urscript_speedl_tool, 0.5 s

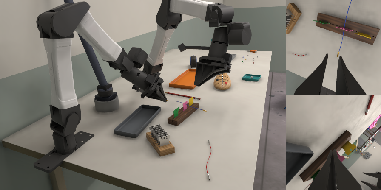R 58 367 869, 81 58 -8, 49 -58 65, 3. L 176 283 808, -30 90 -33, 53 44 72, 20. Camera 409, -3 37 93, 100 7 0

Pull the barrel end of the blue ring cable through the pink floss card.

speedl(in_tool([0.002, -0.007, -0.001, 0.02, -0.03, 0.01]), a=5) # right
rq_move(255) # right
speedl(in_tool([0.002, 0.000, 0.000, 0.00, 0.01, 0.00]), a=5) # left
rq_move(187) # left
